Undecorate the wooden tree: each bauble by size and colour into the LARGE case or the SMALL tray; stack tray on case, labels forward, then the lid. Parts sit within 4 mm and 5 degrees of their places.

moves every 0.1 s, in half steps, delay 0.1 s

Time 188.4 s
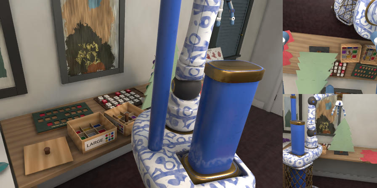C526 R584521489500600500404500473142t500418647i571541647m429541647e551490422

hold
B502498502
B506492506
B511484511
B517476516
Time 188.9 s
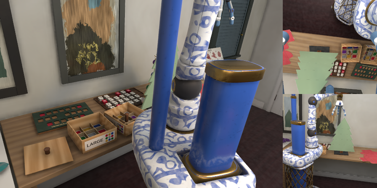C526 R585521492501600500404500471142t500418647i571541647m429541647e554490425

B523469522
B528463527
B532457531
B536452535
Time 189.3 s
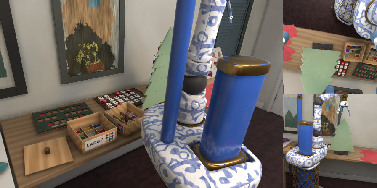C526 R590521507500600500406500465142t500418647i571541647m429541647e561490435

B539448538
B541446539
B543444540
B543444541
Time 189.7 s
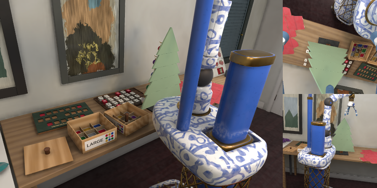C526 R595521533500600500411500455142t500418647i571541647m429541647e574490458

B542445541
B541447539
B538450536
B535453533
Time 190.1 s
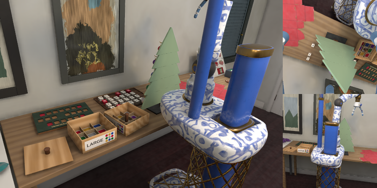C526 R598521562500600500417500445142t500418647i571541647m429541647e586490484

B531458530
B526465525
B521472521
B515479515
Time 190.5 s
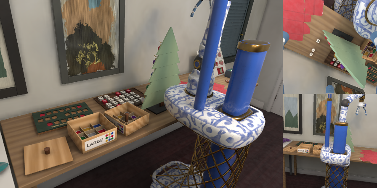C526 R598521582500600500422500438142t500418647i571541647m429541647e592490506

B509486509
B504494504
hold
hold
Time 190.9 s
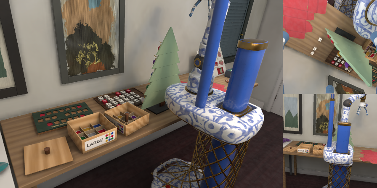C526 R597521588500600500423500436142t500418647i571541647m429541647e594490513

hold
hold
R479508503498504496500t500505500i495497500m505497500
R453516505495508494500t500511500i491495500m509495500
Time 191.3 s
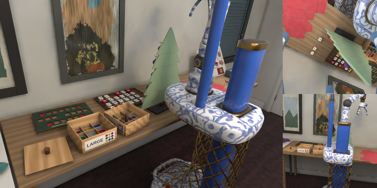C526 R597521587501600500423500436142t500418647i571541647m429541647e594490513

R426524512493512490500t500512500i490494500m510494500
R407530514491518491500t500510499i491495499m509495499
R394536516491522491500t500507500i491495500m509495500
R387538515491524491500t500505500i490495500m509495500
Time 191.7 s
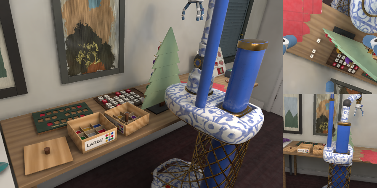C526 R580527589507600494417503445120t500432647i558534647m442534647e591490516

R385542511491526491500t500505500i490494500m510494500
R389546505492528493500t500506500i490494500m510494500
R394552492495528494500t500507500i490494500m510494500
R399558475497526493500t500508500i490494500m510494500
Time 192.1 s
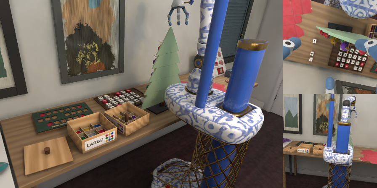C526 R557536591513598486408507462098t500439647i547527647m453527647e582491526

R406564457497522490500t500508500i490494500m510494500
R416566445500520487500t500509500i490494500m510494500
R427566437501516484500t500509500i489494500m510494500
R440562436500512482500t500509500i490494500m510494500
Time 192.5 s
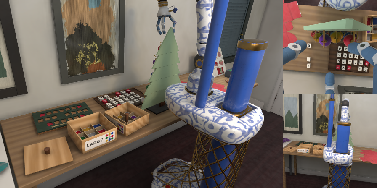C526 R538550581520597483404516477073t500449647i536521647m464521647e576492527

R458552445501508484500t500512500i495497500m505497500
R474540459501504488500t500512500i496498500m504498500
R489520477t500512500
R497506493t500504499i492495498m509495498
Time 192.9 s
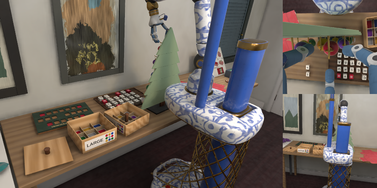C526 R530560570530594483405527482053t500463647i528516647m471516647e572492527

Rt500502500i499500500m501500500
Rt500502500i501500500
R502502499
R506520499i502501500m498501500
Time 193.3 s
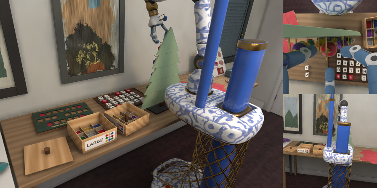C526 R530560570529594483405526482046t500467647i526515646m474515647e572492527

R511538499
R512544501
R511540499
R506524499
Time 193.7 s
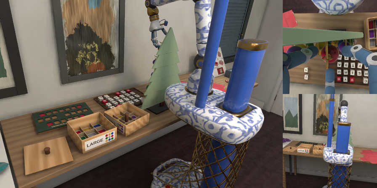C526 R532568570529594482405526482047t500469647i527516646m473516647e572492527

hold
hold
hold
R502502499t500505500i496498500m504497500
R502504499
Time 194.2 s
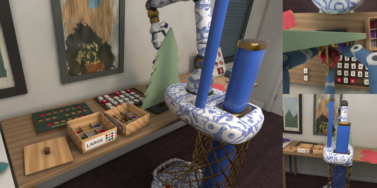C526 R532570569529594483405526482047t500469647i527516646m473516647e572492527

Rt500505500i496498500
Rt500505500i496498500m504498500
R500500500t500505500i496498500m504498500
Rt500505500i496498500m504498500
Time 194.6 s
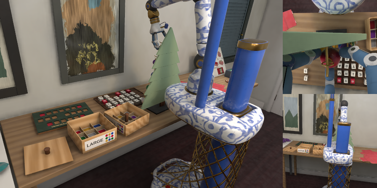C526 R533571569529594483405526482036t500475647i523513647m477513647e572492527

Rt500501500i500499500m501500500
Rt500504498i495497498m504497498
R499496503t500507497i491494496m509495496
R495492507t500510496i488493495m511493495
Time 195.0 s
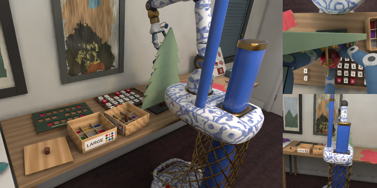C526 R533570569529594483405526482034t500476647i522513647m479512647e572492527

R485486516
R473486522t500506498i492495497m507496497
R451506517503498501500
R430536503504496500500i493495497
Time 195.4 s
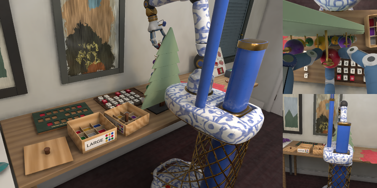C526 R528568573529594483405526482032t500477647i521513646m479512646e570493529

R423564473505496502500t500507497i492495496m508496497
R426580449506498504500t500508497i490494496m509495496
R437586430506502504500t500509496i489493495m510494495
R446588422504504505500
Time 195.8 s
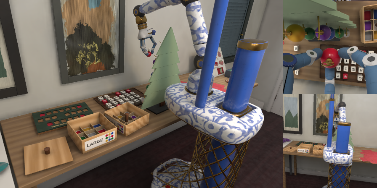C526 R513582566529595487405526481032t500477646i521513646m479512646e560496532

R460590413505508506500m510494496
R474588410505510506500t500508497
R484588408506510508500
R490588410505510511500
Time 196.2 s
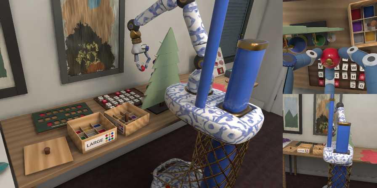C526 R505601548525596489404524487032t500477646i521513646m479512646e554498529

R496588409505510511500e481504469
R501588411507508510500
R504592411508506512500
R506594417508504512500
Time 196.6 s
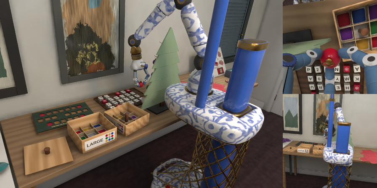C526 R504621528518598493402518494032t500477646i521513646m479512646e549500523

R505592422508502512500
R504586429508500512500
R502572448506498508500
R502556468505498506500
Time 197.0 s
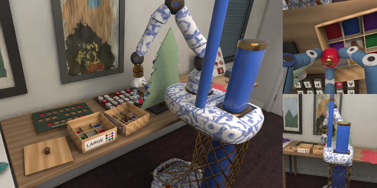C526 R505640513511599499401511496032t500477646i521513646m479512646e539505516

R499530485
R500508496
Rt500507498i491494496m508495497
Rt500505498i493495497m507496498
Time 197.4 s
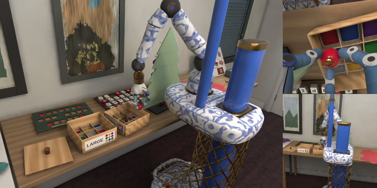C526 R505645510509600501400509495032t500477646i521513646m479512646e534509511

R500504500t500506498
R501532502
R501560502
R501576502
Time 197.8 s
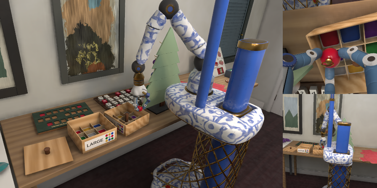C526 R506650510509600500400509495032t500477647i521513646m479512647e532511512

R500574500t500507497i491495496m508496496
R500556500t500508497i490494496m509495496
R500536500t500509496i489493495m510494495
R501518502t500507497i491494496m508495496
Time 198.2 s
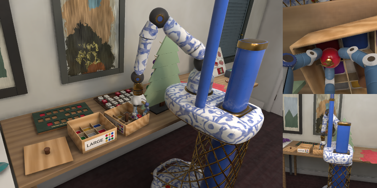C526 R505664510509600500400509495032t500477646i521513646m479512646e522522511

Rt500506498i493495497m507496497
R500500500
hold
Rt500505498i494497498m505497498
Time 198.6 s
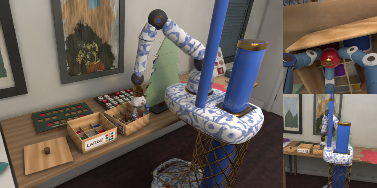C526 R506665510509600500400509495032t500477647i521512646m479512646e520524511

R500502500t500502499i498499499m502499499
R500504500t500499500i501500500m499500500
Rt500499500i501501500m499501500
Rt500498500i502501500m498501500
Ri503502500m498502500
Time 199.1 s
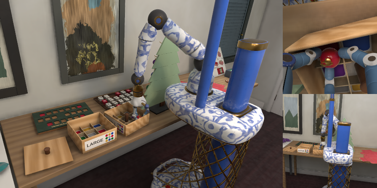C526 R505665510508600500400508495034t500475647i522512646m478512646e520524511

Rt500497500i504503501m497503501
R503492501i505503501m497503500
R503478501t500497499i505504501m498502500
R500450500t500498500i502501501m499500500
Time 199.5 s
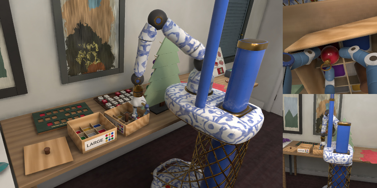C526 R506665510509600500400509495040t500472647i524514646m476514646e520524511

R498426505499500498500i499500500
R495406527496498495500i499499500
R490398552489498492500
R486400571486498489500
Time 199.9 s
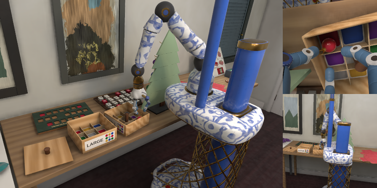C526 R505651512509600499401509495044t500470647i526515647m475514646e530513514

R486406585485498487500
R487410593488498488500
R490414598488498490500
R495418600488498493500
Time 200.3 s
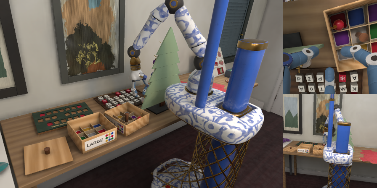C526 R502631529517598490402516492043t500470647i526515646m475514646e541505528

R499420603488498493500
R505420602490498494500
R510420604491498495500
R522418600492498497500e518498523
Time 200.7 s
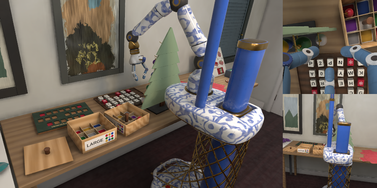C526 R502613550521596482403520489043t500470647i526515646m475514646e548503536

R530418599492498497500
R539416590495496498500
R550414585496494500500
R563412574496494502500
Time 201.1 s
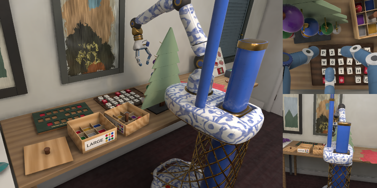C526 R507596570523595478403520487043t500470647i526515646m475514646e553502541

R573410563496494502500
R582410549496492500500
R587414538496492500500
R591420523496492502500
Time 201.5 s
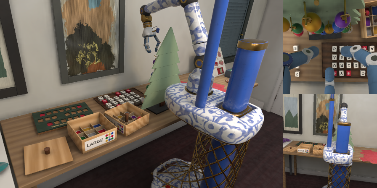C526 R522577583522594476403518482043t500470647i526515646m475514646e562498541

R590432507498492501500
R577454494497494499500
R557476486496496497500
R531492490
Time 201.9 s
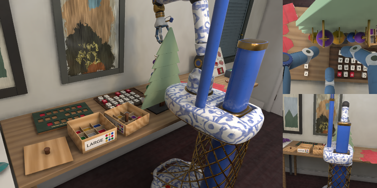C526 R540563586522594475404516476043t500470647i526515646m475514646e572494535

hold
R500500500
hold
R500502500t500498500i502501500m498502500
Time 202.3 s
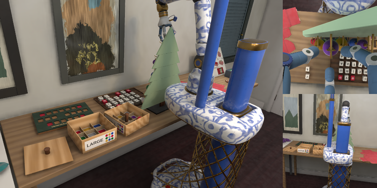C526 R544562584523594475405517475043t500470647i526515646m475514646e574493533

R504516494
R508532489
R509536487
R506532490
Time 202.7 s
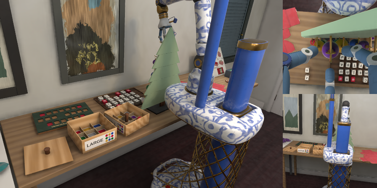C526 R545565583523594475405517475047t500469647i527516647m473516646e575493532

R504520494
hold
hold
hold
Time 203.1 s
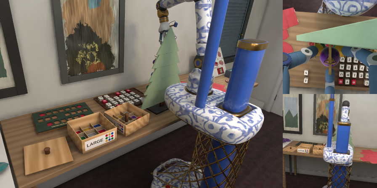C526 R546570582524594474405517475048t500468647i528516647m473516646e575493532

R500502500t500505500i496498500m504497500
R502504499
Rt500505500i496498500
Rt500505500i496498500m504498500
